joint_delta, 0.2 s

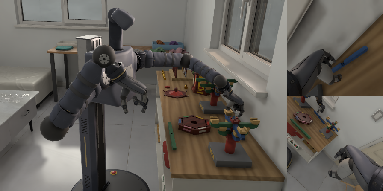R joints 9 71 44 121 103 -108 -4, 341 -401 332, 1 0 -100, 82 57 0, 29, tips 15 16 125, 15 77 126, 7 43 74, -10 40 66, -22 39 59. L joints 86 42 -97 84 51 -69 65, 664 277 96, -3 12 -99, -96 -26 0, 28, tips 15 -17 124, 15 -77 125, 7 -44 74, -10 -40 66, -21 -39 59. Torso joints 614. Base. Camera 674 -1157 694, -35 87 -35, 92 38 3

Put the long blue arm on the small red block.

R500500500500500500499500t500500500m500500500r500500500l500500499 L476485500418503557443499t500500500i500501500m500500500r500500500l500500500 B500500500
